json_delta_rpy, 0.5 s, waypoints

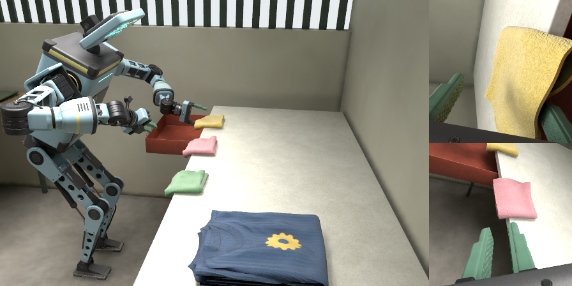R 456 -275 979, 39 75 -54, 81 0 58, 20. L 590 249 840, 97 -4 -23, -23 2 -97, 86. Base. Camera 867 -1624 1540, -10 91 -41, 99 12 0

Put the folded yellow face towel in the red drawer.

{"right": {"position": {"x": -0.7, "y": -0.2, "z": -0.2}, "rotation": {"roll": -0.3, "pitch": -0.8, "yaw": -0.4}}, "left": {"position": {"x": -4.5, "y": -0.2, "z": -20.8}, "rotation": {"roll": -0.5, "pitch": -0.4, "yaw": 0.0}, "grip": 0.28}, "base": {"forward": 0.4, "left": -0.4, "turn_left": 0.0}}
